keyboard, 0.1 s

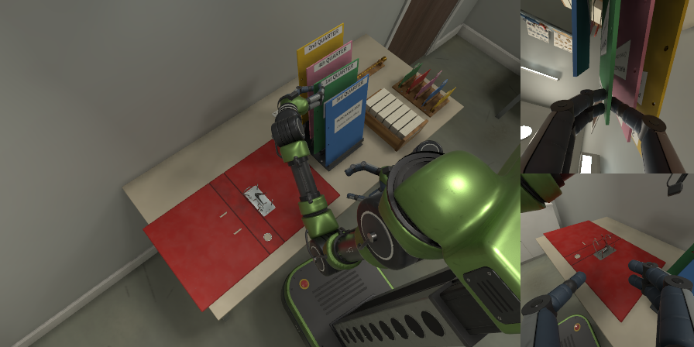R 338 942 468, -90 43 9, 3 -14 99, 60, tips 0 -39 145, 12 38 147, -12 38 147. L 224 815 736, 70 14 70, -71 29 64, 0, tips 0 7 144, 12 -8 146, -12 -8 146. Base. Camera 1922, 5 88 47, 100 -5 0

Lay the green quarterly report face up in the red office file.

L> a14 r10 s7 e2
